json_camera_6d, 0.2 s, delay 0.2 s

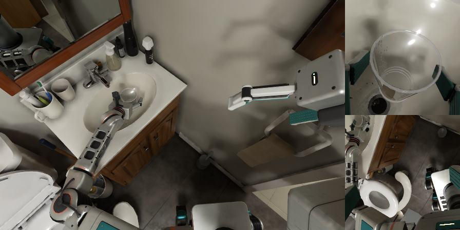R 189 -5 399, -30 22 93, 95 20 25, 144. L -231 -92 1033, 10 -46 88, 99 16 -3, 108. Camera 1669, 4 -44 -90
{"right": {"position": [0.189, -0.005, 0.399], "rotation": [0.132, -0.955, 0.264, 0.946, 0.201, 0.253], "gripper": 0.144}, "left": {"position": [-0.231, -0.092, 1.033], "rotation": [0.124, -0.875, -0.468, 0.987, 0.159, -0.035], "gripper": 0.108}}

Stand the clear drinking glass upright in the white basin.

{"right": {"position": [0.189, -0.005, 0.399], "rotation": [0.132, -0.955, 0.264, 0.946, 0.201, 0.253], "gripper": 0.144}, "left": {"position": [-0.233, -0.086, 0.999], "rotation": [0.124, -0.875, -0.468, 0.987, 0.159, -0.035], "gripper": 0.108}}
